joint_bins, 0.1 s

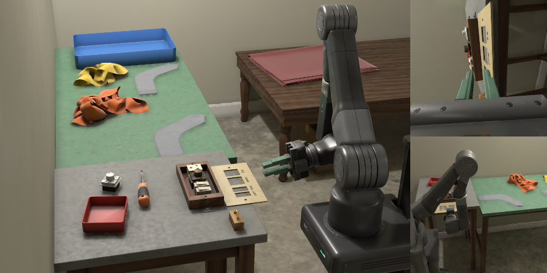R joints 96 52 124 83 80 -85, 245 -221 40, 98 0 -19, -19 1 -98, 17. Torso joints 385. Base. Camera 758 1290 960, -19 -87 -45, -98 22 -1

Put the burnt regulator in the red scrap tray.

121 104 130 123 113 153 40 128 128 128 128
